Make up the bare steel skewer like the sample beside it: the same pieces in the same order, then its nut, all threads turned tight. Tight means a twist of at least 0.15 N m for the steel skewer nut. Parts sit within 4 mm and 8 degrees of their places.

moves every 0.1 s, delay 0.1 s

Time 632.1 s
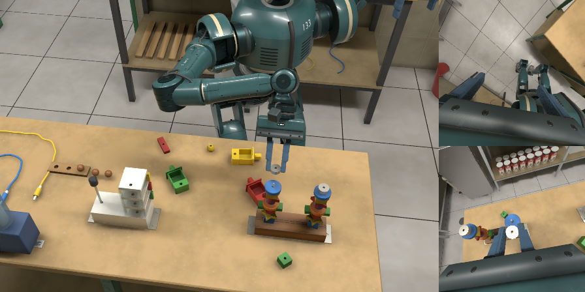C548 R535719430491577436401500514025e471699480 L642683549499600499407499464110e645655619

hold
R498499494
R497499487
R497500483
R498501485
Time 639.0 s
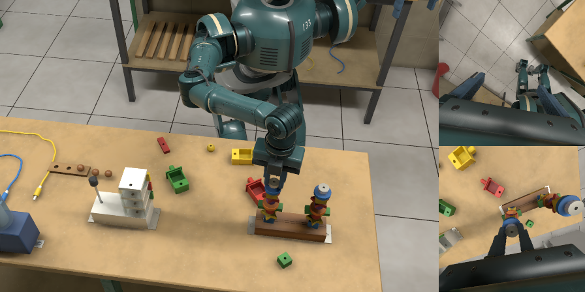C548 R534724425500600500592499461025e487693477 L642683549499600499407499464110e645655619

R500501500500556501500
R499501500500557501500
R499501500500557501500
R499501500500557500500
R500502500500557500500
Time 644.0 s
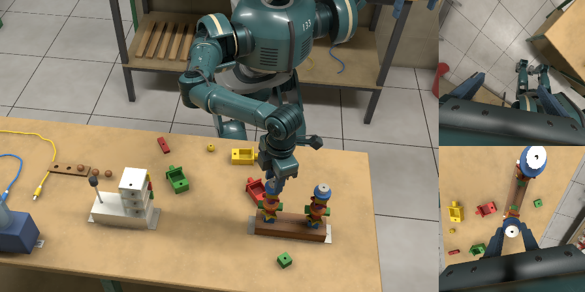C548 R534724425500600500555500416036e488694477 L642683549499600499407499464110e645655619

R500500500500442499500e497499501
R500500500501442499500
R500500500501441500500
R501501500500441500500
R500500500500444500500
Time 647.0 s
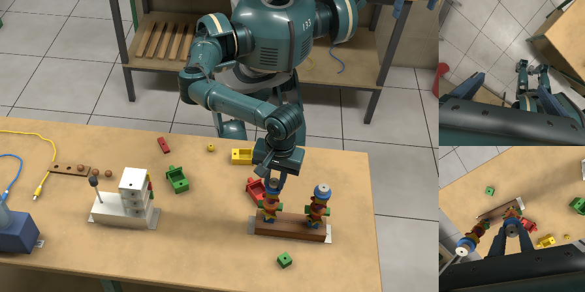C548 R534725425501600500415501553025e487691478 L642683549499600499407499464110e645655619

R500500500500558501500
R500500500500559501500
R500500500500558501500
R500500501500558500500
R500500501500556500500
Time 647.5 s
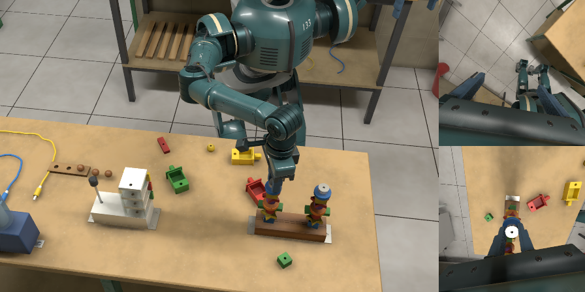C548 R534725425500600500502500600025e487690478 L642683549499600499407499464110e645655619

R500500500500543500500
R500500500500528500500
R500500500500514500500
hold
hold
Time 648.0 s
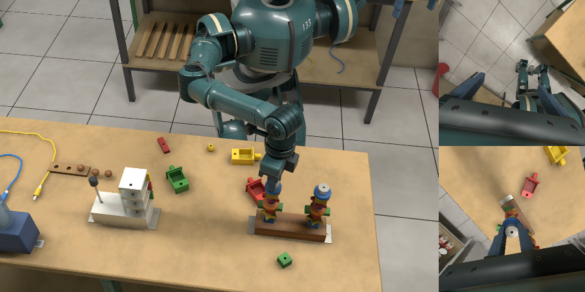C548 R534725425501600500546500589025e487690478 L642683549499600499407499464110e645655619

R500500500500492500511
R500500500500482500500
R500500500500465500500
R500500500501451500500
R500500500501443500500
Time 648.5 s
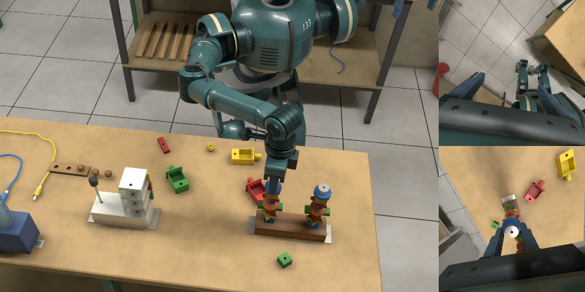C548 R534725425500600500503500600036e487691478 L642683549499600499407499464110e645655619

R500500500500441500500
R500500500500441500500
R500500500500442500500
R500500500500442500500
R500500500500442500500
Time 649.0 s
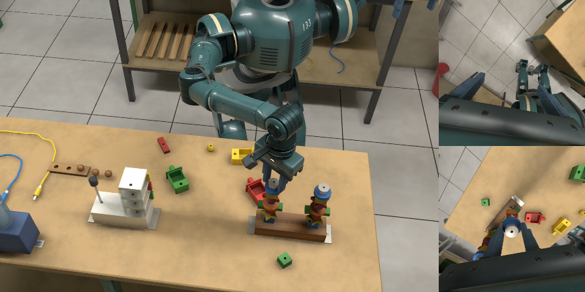C548 R534725425500600500415500553036e487692478 L642683549499600499407499464110e645655619

R500500500501442500500
R500500500501441500500
R500500500501442499500e499498501
R500500500500441499500
R500500500500442499500
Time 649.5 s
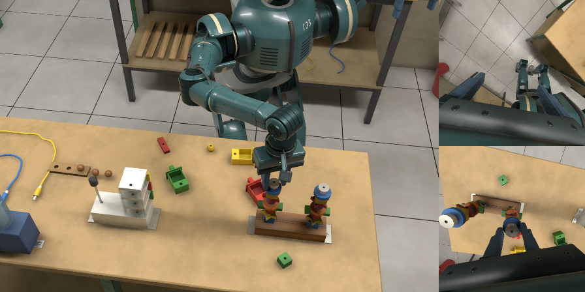C548 R534725425500600500407500463036e487692478 L642683549499600499407499464110e645655619

R500500500500442500500
R500500500500441500500
R500500500501441500500
R500500500501442500500
R500500500500442500500
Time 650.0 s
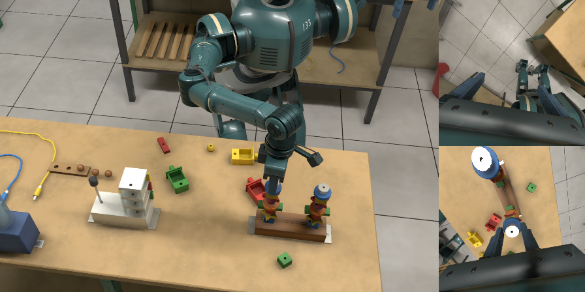C548 R534725425500600500495500400036e487693478 L642683549499600499407499464110e645655619

R500500500500442500500
R500500500501441500500
R500500500501441499500
R500500500501442499500
R500500500500442500500
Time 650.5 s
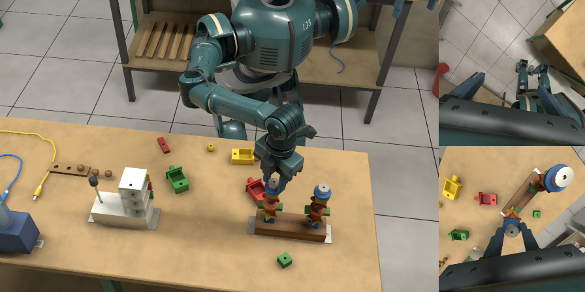C548 R534725425500600500584500446036e487694477 L642683549499600499407499464110e645655619

R500500500500442500500
R500500500500441500500
R500500500501444500500
R500500500501456500500
R500500500500474500464
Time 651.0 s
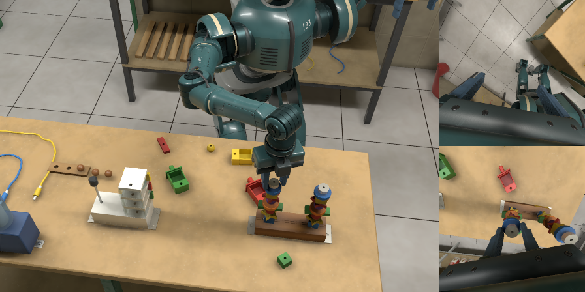C548 R534725425500600500593500538036e488694477 L642683549499600499407499464110e645655619

R500500500500495500500
R500500500500513500500
R500500500500533500500
R500500500499549500500
R500500500499557500500
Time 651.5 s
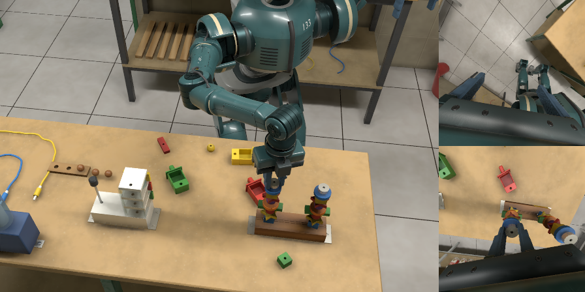C548 R534725425500600500600500505025e487694477 L642683549499600499407499464110e645655619

R500500500500559500500e499496501
R500500500500559500500
R500500500500558501500
R500500500500558501500
R499500500499558501500
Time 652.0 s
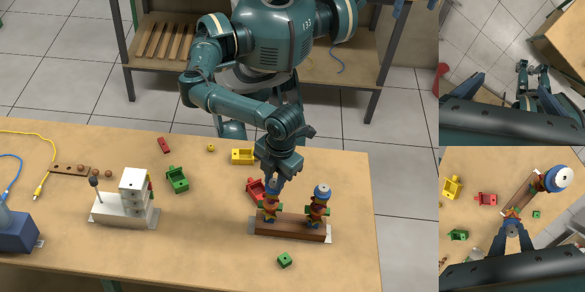C548 R534725425500600500555500416025e487693477 L642683549499600499407499464110e645655619

R499500500499558501500
R499500500500558501500
R500500500500559500500
R500500500500558500500
R500500500499558501500
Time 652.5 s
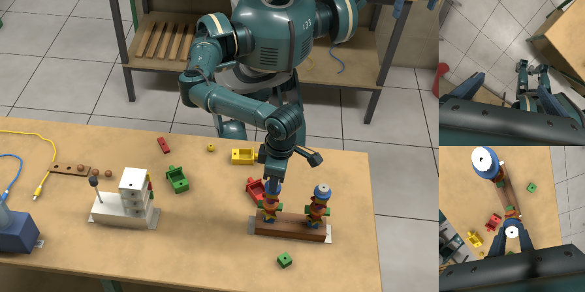C548 R534725425500600500456500410025e487693478 L642683549499600499407499464110e645655619

R500500500499559501500
R500500500499558501500
R499500500500558501500
R499500500500559501500e500495502
R499500500499559501500
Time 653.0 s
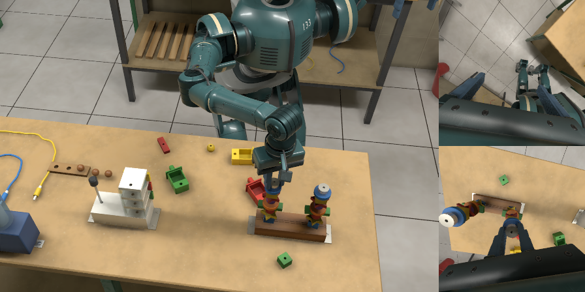C548 R534725425500600500400500492025e487692478 L642683549499600499407499464110e645655619

R500500500499559501500
R500500500500558501500
R500500500500559501500
R500500500500558501500
R499500500500558501500
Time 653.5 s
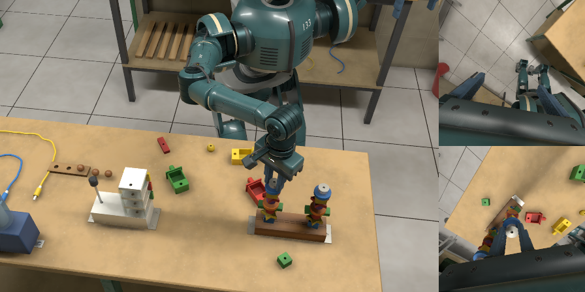C548 R534725424500600500443500582025e487691478 L642683549499600499407499464110e645655619

R500500500500558501500
R500500501500558500500
R500500501500556500500
R500500500500544500500
R500500500500528500500
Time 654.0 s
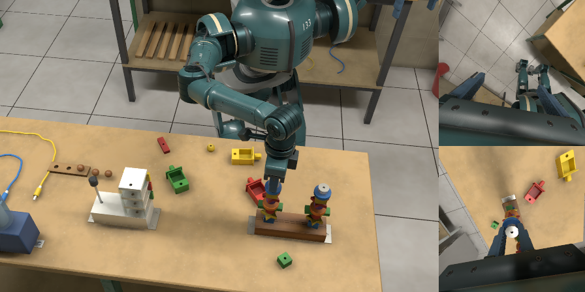C548 R534725425500600500535500594025e487690478 L642683549499600499407499464110e645655619

R500500500500513500500
hold
hold
hold
R500500500500492500511
R500500500500482500500
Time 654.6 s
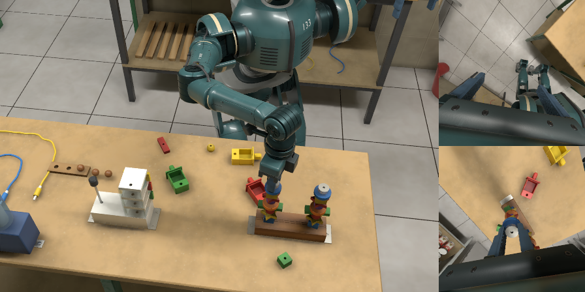C548 R534725425501600500545500589025e487690478 L642683549499600499407499464110e645655619

R500500500500466500500
R500500500500452500500
R500500500500444500500
R500500500500442500500
R500500500501442500500
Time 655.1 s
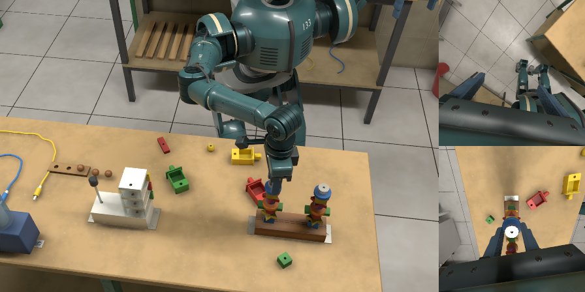C548 R534725425500600500482500598036e487691478 L642683549499600499407499464110e645655619

R500500500501441500500
R500500500500442500500
R500500500500442500500
R500500500500441500500
R500501500500441500500
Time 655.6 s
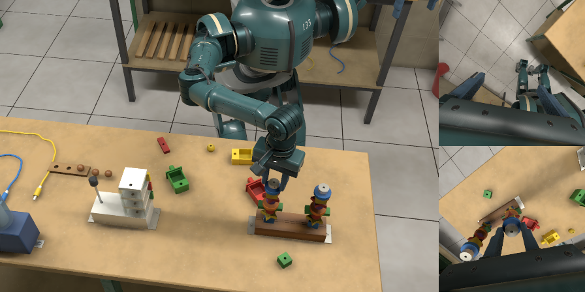C548 R534725425500600500403499525036e487692478 L642683549499600499407499464110e645655619

R500500500501442499500e499498501
R500500500501442499500
R500499500500442500500
R500501500500442500500
R500500500500442500500
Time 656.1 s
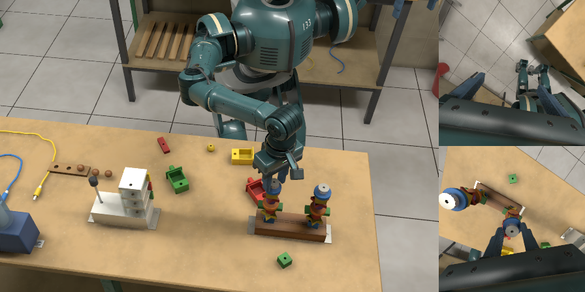C548 R534725425499600500430499428036e487692478 L642683549499600499407499464110e645655619

R500500500501442499500
R500500500501442500500
R500500500500442500500
R500500500500442500500
R500500500501441499500
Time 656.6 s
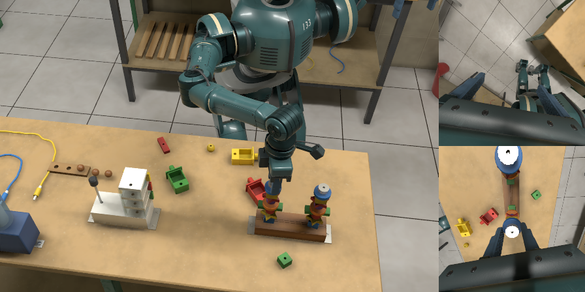C548 R534725425500600499526499403036e487693477 L642683549499600499407499464110e645655619

R500500500501442500500
R500500500500442500500
R500500500500442500500
R500500500501442500500
R500500500501441500500
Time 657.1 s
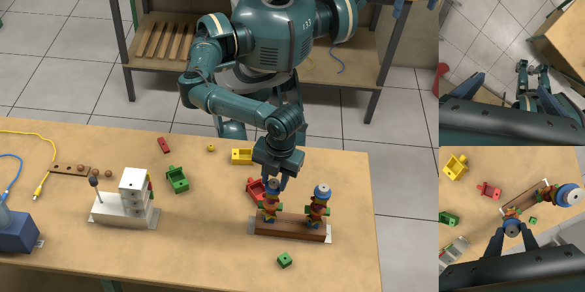C548 R534725425500600500596500474036e487694477 L642683549499600499407499464110e645655619

R501500500500445499500
R500500500500458499500
R500500500500474500464
R500500500500494500500
R500500500500512500500
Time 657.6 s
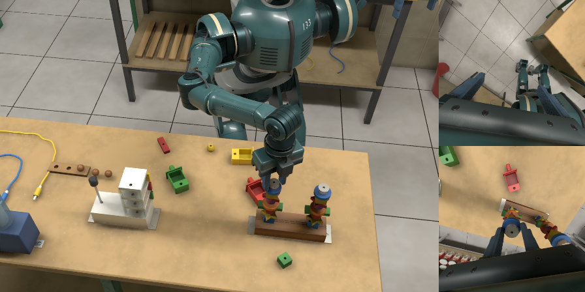C548 R534725425500600500589500545030e487695477 L642683549499600499407499464110e645655619

R500500500500533500500
R500500500500550501500
R500500500500557501500
R499500500500558501500
R499500500500558501500e499497502
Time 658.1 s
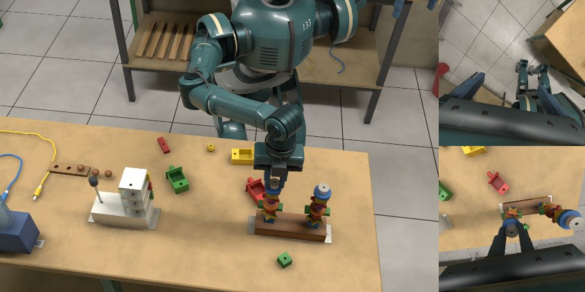C548 R534725425501600500597499474025e487694477 L642683549499600499407499464110e645655619

R499500500500558501500
R499500500500558501500
R500500500500558501500
R500500501500559501500
R500500501500558501500
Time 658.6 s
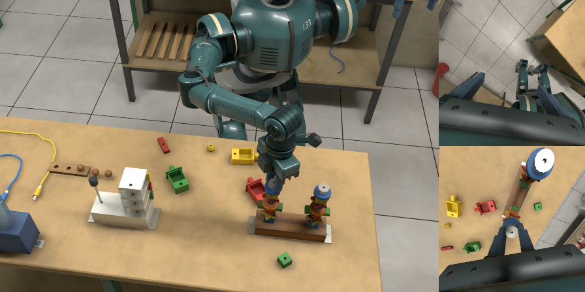C548 R534725424500600500536500407025e487694477 L642683549499600499407499464110e645655619

R499500501500558501500
R499500500500559501500
R500500500500559500500
R500500500499559500500e499495501
R500500500499558501500
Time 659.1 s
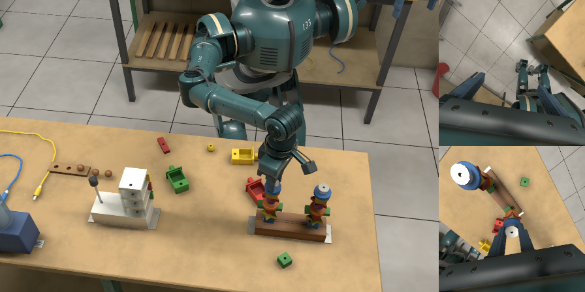C548 R534725425500600500430500428025e487693478 L642683549499600499407499464110e645655619

R500500500499558501500
R500500500500558501500
R499500500500559501500
R499500500500558501500
R499500500500559501500
